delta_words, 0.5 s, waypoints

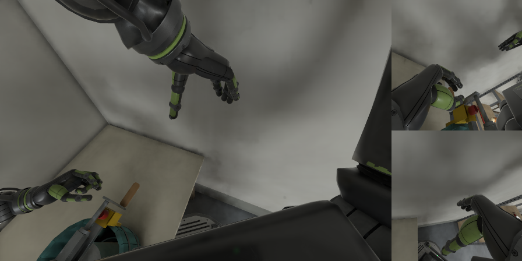R 7 193 224, 0 100 0, 84 0 54, 96, tips 15 -12 123, 21 106 124, 4 106 125, -13 107 122, -28 104 102. L -294 420 110, 95 9 -30, -29 -2 -96, 14, tips 15 -32 125, 24 -61 126, 7 -62 125, -10 -41 66, -21 -39 60. Base. Camera 1434, 0 79 62, 100 0 0

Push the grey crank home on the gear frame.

R right 0t500500500i500500500m500500500r500500500 L left 8 up 17 away 2 open 52t500530499i500470499m500474500r500500500l500499500 B500500500
